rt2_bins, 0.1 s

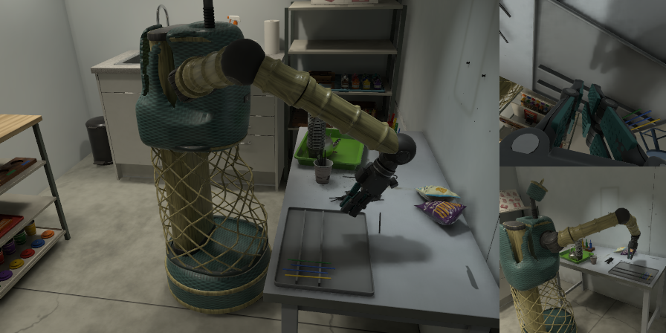R 720 -434 108, -49 -9 -86, 35 -93 -10, 11. Base. Camera 874 -1502 778, -37 82 -45, 92 39 -4

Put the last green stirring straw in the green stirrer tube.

0 128 109 125 123 135 125 230 128 128 128
